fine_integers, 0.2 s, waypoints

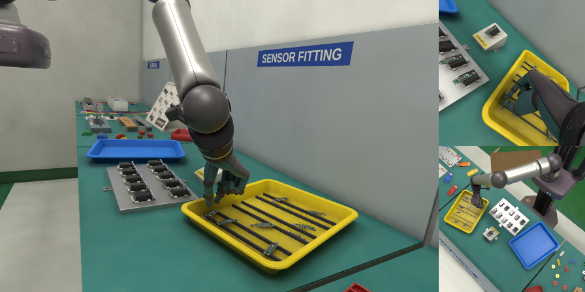R 469 -307 845, -11 15 -98, 92 40 -5, 3, tips 15 33 124, 16 60 125, 6 43 74, -10 40 66, -21 39 60. Base. Camera 208 -797 1096, 46 86 -23, 89 -46 7
46887,-30712,84487,-16260,-24760,-920,342,1506,3308,12415,1563,5959,12515,638,4341,7439,-980,4032,6596,-2103,3896,5987,0,0,0

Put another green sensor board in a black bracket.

46925,-30408,82506,-16241,-24735,-921,395,1510,3290,12418,1553,6056,12599,630,4340,7467,-983,4032,6628,-2158,3894,6006,1,3,-2
